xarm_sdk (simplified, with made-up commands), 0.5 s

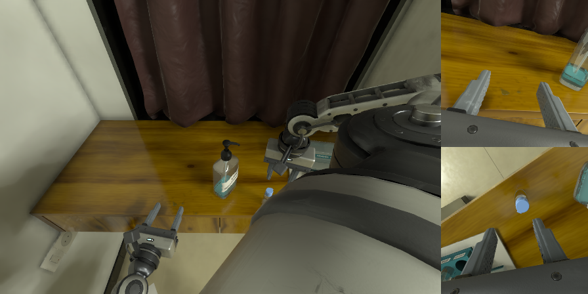R 179 -408 898, 0 -1 -100, 92 38 0, 48. L 384 -150 813, 52 -84 -17, -85 -53 0, 62. Base. Head -48 45. Camera 94 -60 1338, 47 -52 -71, -74 -67 0
right.set_servo_cartesian([179.3, -408.4, 897.9, -180.0, 0.4, 112.4])
right.set_gripper_position(371)
left.set_servo_cartesian([383.6, -149.9, 812.5, 179.7, -80.2, -57.7])
left.set_gripper_position(480)
base.move(0.0, 0.0, 0.0)
head.move(-47.9, 45.1)

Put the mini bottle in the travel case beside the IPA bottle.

right.set_servo_cartesian([191.6, -390.1, 877.7, -180.1, 0.3, 112.2])
left.set_servo_cartesian([383.2, -150.3, 812.1, 179.8, -80.2, -57.8])
base.move(-0.3, 0.0, 0.0)
